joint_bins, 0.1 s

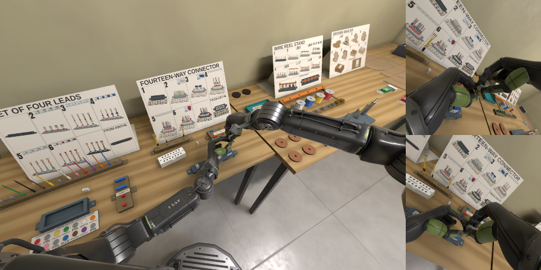R joints 78 37 -91 100 55 -49 41, 534 -63 938, 3 5 -100, 83 55 6, 2, tips 15 39 124, 24 56 125, 7 56 125, -10 43 56, -22 42 51. L joints 13 7 -49 88 -71 -34 173, 530 -59 908, 62 -78 -5, -78 -62 -3, 0, tips 16 -41 124, 23 -54 125, 7 -52 124, -11 -43 56, -22 -42 51. Torso joints 460. Base. Head 6 49. Camera 100 7 1427, 66 7 -75, 10 -99 0

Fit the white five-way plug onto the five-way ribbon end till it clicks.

129 128 128 128 129 127 128 0 128 128 128 128 128 128 128 128 128 128 128 128 128 128 128 128 128 128 128 128 128 128 0 128 128 128 128 128 128 128 128 128 128 128 128 128 128 128 128 128 128 128 128 128
